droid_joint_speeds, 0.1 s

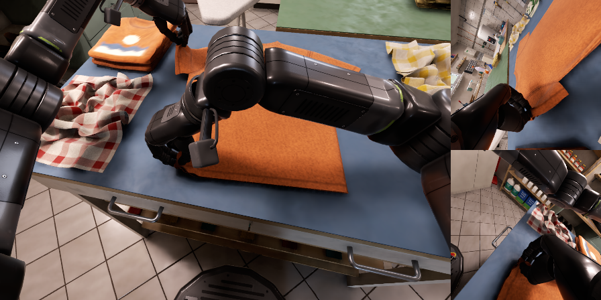R joints 92 8 -73 107 82 -71 7, 359 142 888, 0 -1 -100, 0 100 -1, 1, tips 16 42 122, 21 57 124, 4 59 124, -12 56 121, -28 57 109. L joints 94 30 -55 47 93 -77 -73, 716 235 917, 34 4 -94, -18 98 -3, 0, tips 17 -47 121, 21 -59 126, 4 -51 124, -12 -49 122, -27 -51 109. Torso joints 171. Base. Head 9 46. Camera 162 14 1238, 55 10 -83, 15 -99 -3

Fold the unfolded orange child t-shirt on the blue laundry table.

[-0.01, 0.03, 0.04, 0.02, 0.02, 0.01, -0.01, 1.00, 0.000, 0.000, 0.000, 0.000, 0.000, 0.000, 0.000, 0.000, 0.000, 0.000, 0.000, 0.000, 0.000, 0.000, 0.000, 0.00, 0.00, 0.00, 0.00, 0.00, 0.00, 0.00, 1.00, 0.000, 0.000, 0.000, 0.000, 0.000, 0.000, 0.000, 0.000, 0.000, 0.000, 0.000, 0.000, 0.000, 0.000, 0.000, 0.000, 0.000, 0.000, 0.00, 0.00, 0.00]
